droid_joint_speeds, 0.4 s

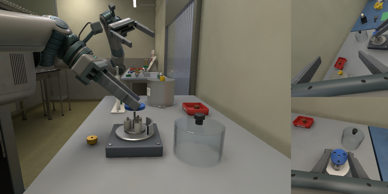R joints 92 39 -86 123 -132 74 71, 681 -90 972, 72 24 -65, 32 -95 0, 55. L joints 67 52 -19 131 -110 90 10, 600 261 1173, 81 -38 -44, -56 -74 -37, 128. Torso joints 591. Base. Camera 822 -513 1088, -25 94 -22, 97 25 0

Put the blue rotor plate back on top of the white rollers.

[-0.01, 0.00, 0.00, 0.01, -0.02, 0.01, 0.01, 0.64, 0.00, 0.00, 0.00, 0.00, 0.00, 0.00, 0.00, 0.00, 0.000, 0.000, 0.000, 0.000]
